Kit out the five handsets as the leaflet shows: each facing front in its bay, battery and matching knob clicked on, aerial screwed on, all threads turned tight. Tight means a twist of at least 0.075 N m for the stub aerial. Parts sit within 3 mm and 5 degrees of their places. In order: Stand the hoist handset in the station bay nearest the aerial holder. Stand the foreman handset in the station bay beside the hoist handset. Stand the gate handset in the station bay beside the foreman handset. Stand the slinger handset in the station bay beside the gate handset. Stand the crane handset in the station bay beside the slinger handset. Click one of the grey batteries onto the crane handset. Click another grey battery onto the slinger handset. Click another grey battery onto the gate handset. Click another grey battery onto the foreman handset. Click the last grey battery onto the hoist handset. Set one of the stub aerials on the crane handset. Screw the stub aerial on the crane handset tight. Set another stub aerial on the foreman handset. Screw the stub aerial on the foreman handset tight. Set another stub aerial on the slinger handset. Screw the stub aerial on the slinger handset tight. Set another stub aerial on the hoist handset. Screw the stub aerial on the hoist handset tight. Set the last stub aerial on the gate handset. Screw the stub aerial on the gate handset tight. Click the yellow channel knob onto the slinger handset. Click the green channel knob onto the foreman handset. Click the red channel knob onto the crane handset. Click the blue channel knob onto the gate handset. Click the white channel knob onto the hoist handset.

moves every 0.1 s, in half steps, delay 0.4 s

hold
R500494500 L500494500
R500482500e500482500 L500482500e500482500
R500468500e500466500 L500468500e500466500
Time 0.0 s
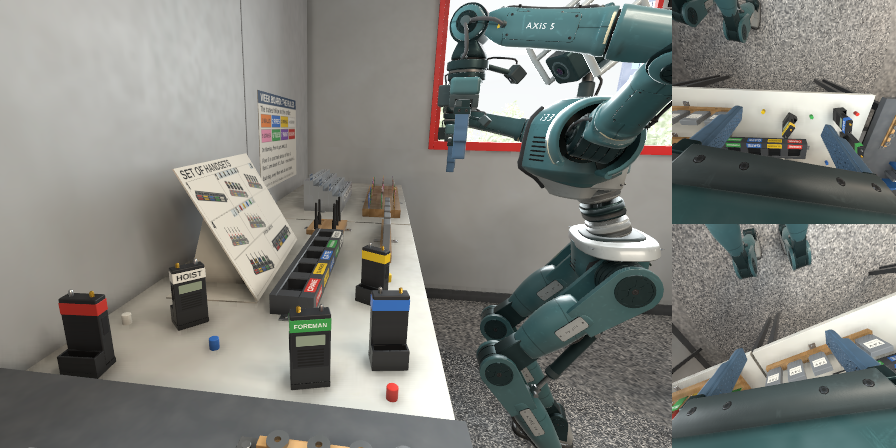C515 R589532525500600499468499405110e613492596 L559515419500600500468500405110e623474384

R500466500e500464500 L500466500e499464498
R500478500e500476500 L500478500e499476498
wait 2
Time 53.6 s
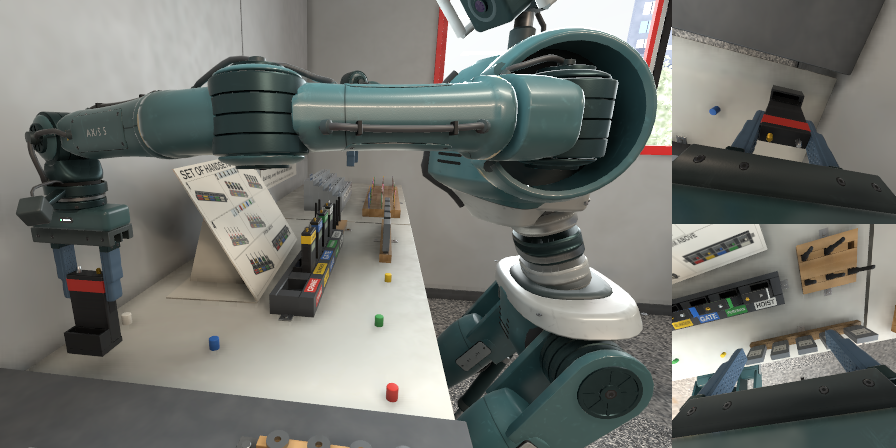C515 R514528514500600500514500599110e580497539 L418559365499600498401500517053e485500332

L605488579501570497500
L605494579501570497500e494494520
L605502579502570499500e492492530
L603508580502570499500
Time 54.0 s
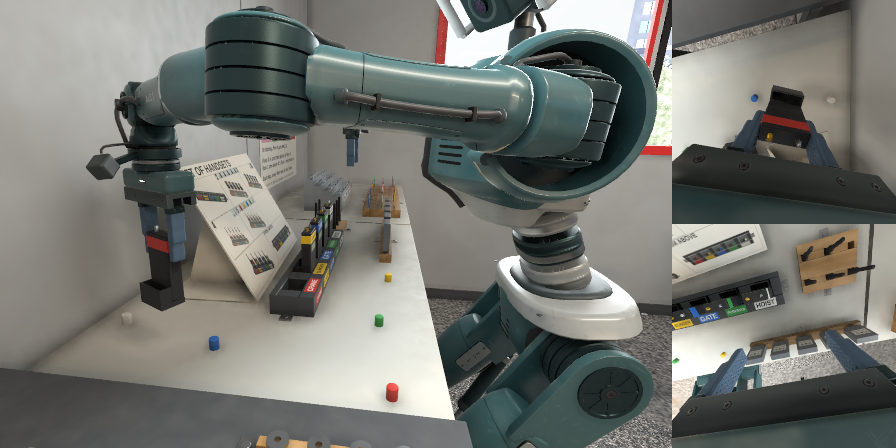C515 R514528514500600500514500599110e580498539 L438551381499600498421500561053e487494324

L600514577499568498500
L592522570499562498500
L570530551502546499500
L544530532502528499500
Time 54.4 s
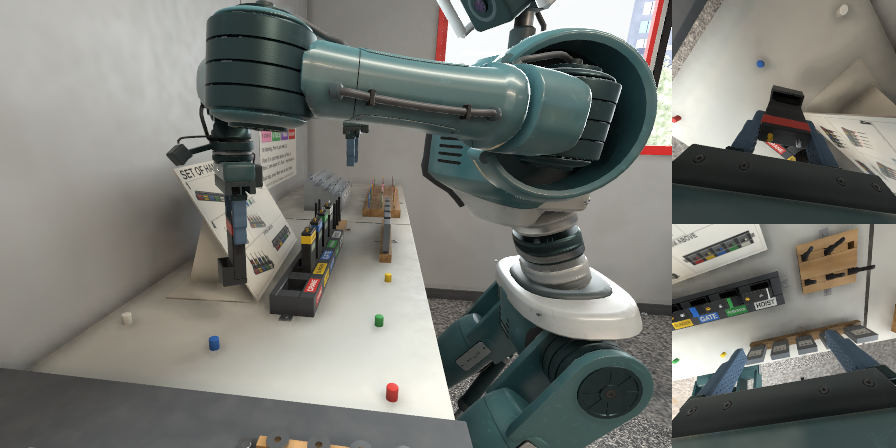C515 R514528514500600500514500599110e580497539 L461550398499600499463501593053e486492328

L520520515502514499500
hold
hold
hold
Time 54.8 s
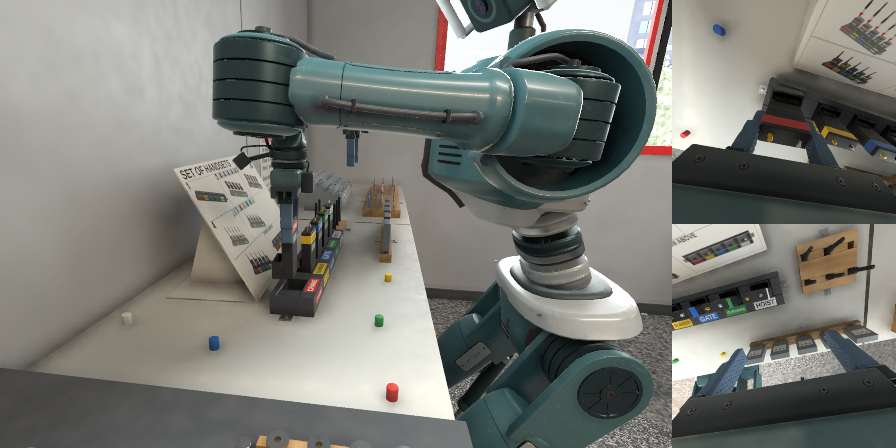C515 R514528514500600500514500599110e580498539 L480555413499600498507502600053e484495339

hold
hold
L500504500
L500512500
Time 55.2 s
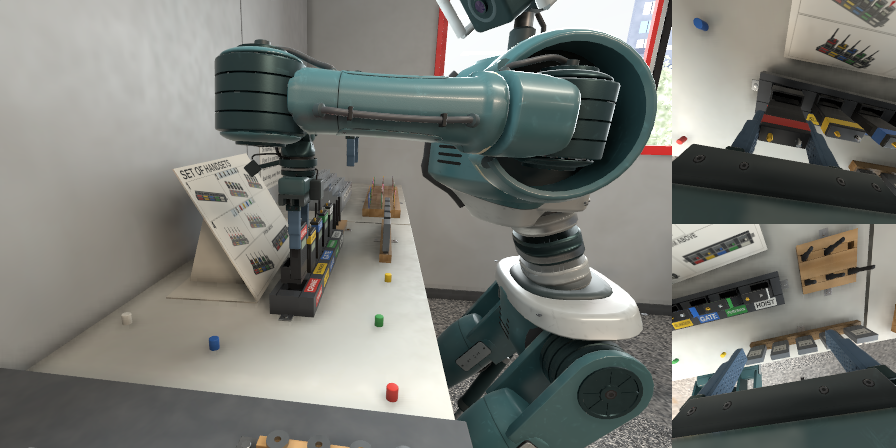C515 R514528514500600500514500599110e580498539 L483557415499600499514501599053e483496341

L500520500
L500524500
L502526499e500504504
L500526500e499508503
L500520500e500510504
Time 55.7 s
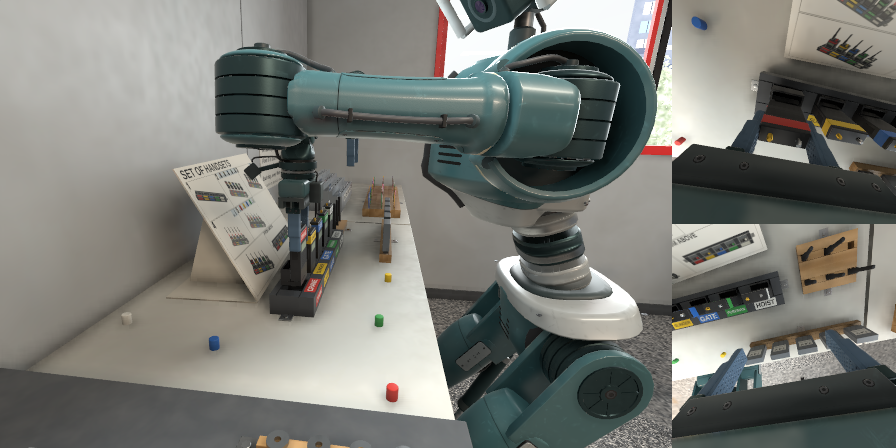C515 R514528514500600500514500599110e580498539 L483559415499600499514501599053e483497341

L500514500
hold
hold
L500500500499500498513
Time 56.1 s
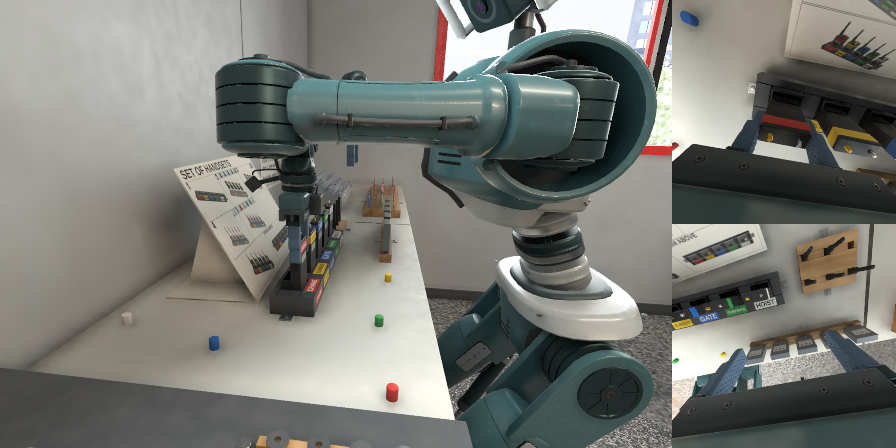C515 R514528514500600500514500599110e580498539 L483565415499600499514501599053e483499341

hold
L500500500500500500500
hold
L500496500
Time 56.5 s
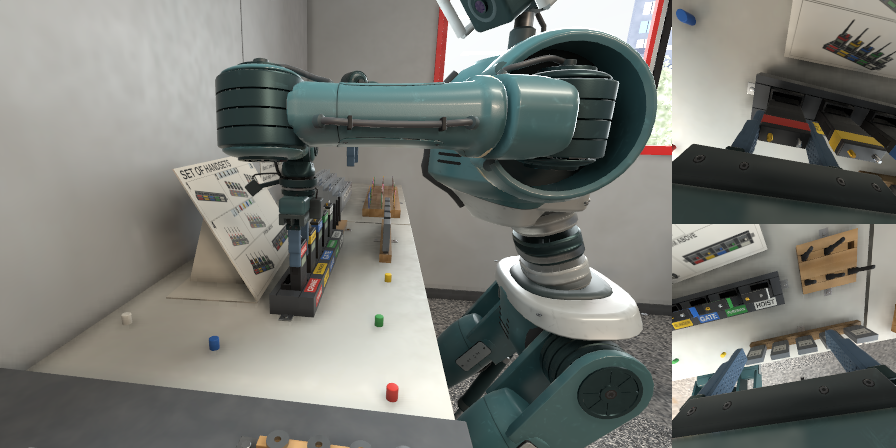C515 R514528514500600500514500599110e580498539 L483566415499600499514501599053e483500341

L500472500
L501440497500498500500
L500410491498492501500
L498392481498482501500
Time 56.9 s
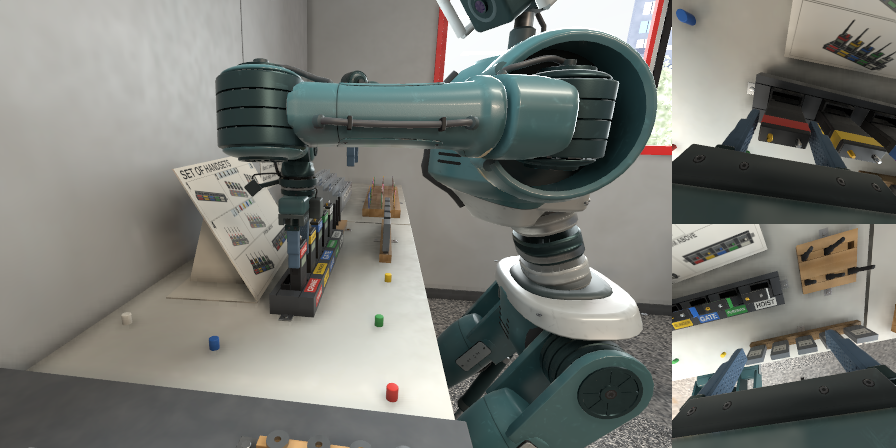C515 R514528514500600500514500599110e580498539 L483566415500600499514501599066e483500341

L498398459500456500500e514440458
L501414436500430500500e521446435
L502438420500414500500e526460424
L502460415500408500500
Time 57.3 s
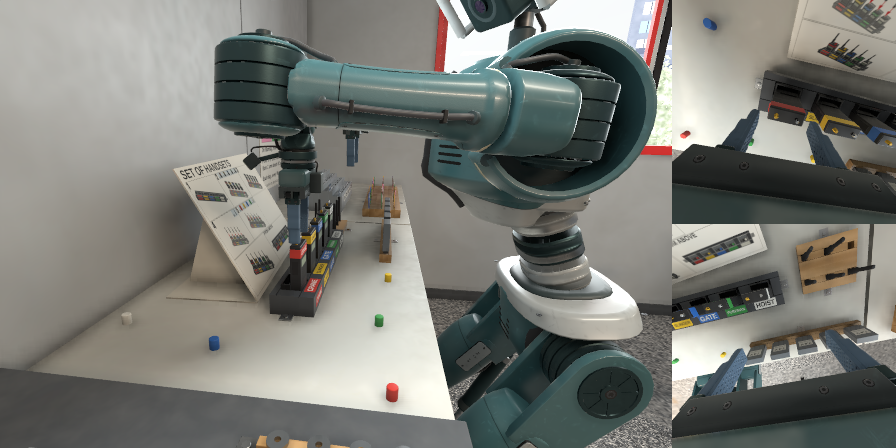C515 R514528514500600500514500599110e580498539 L483551413499600498509502600066e483494340

L501476413499406498500
L501484413499406498500
L501488413499406498500e544490424
L502488415500406500500e550490424
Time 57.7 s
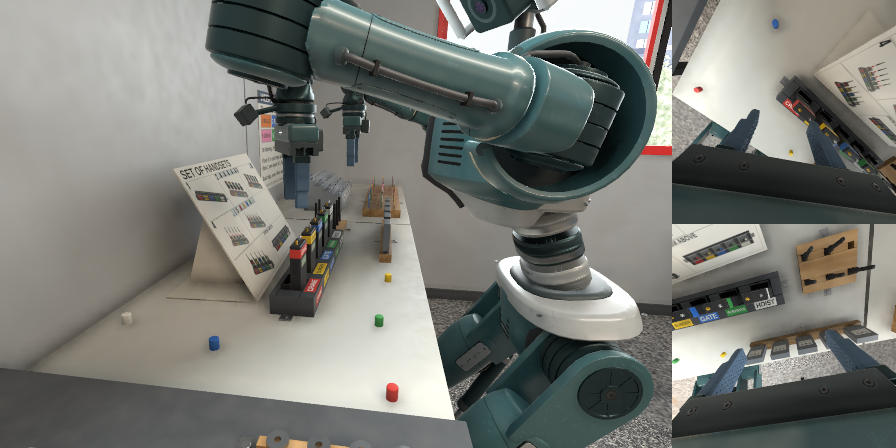C515 R514528514500600500514500599110e580498539 L483534399499600499456500590066e488483327

L502490415498406501500e552498427
L501492413497406499500e554508431
L501494413499406498500e558510435
L502496415500408500500e562514438
